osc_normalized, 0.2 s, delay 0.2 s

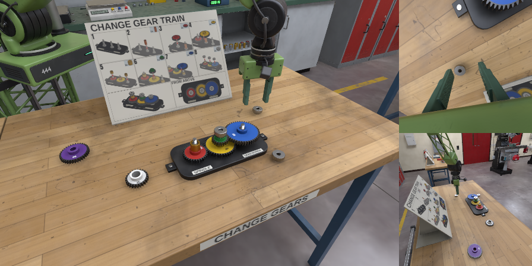R 907 105 905, 0 0 -100, -79 -62 0, 54. Base. Camera 1048 -540 1279, -37 70 -61, 89 45 -2

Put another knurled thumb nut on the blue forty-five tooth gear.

[0.010, 0.042, -0.027, 0.010, 0.002, 0.156, -0.03, 0.000, 0.000, 0.000]
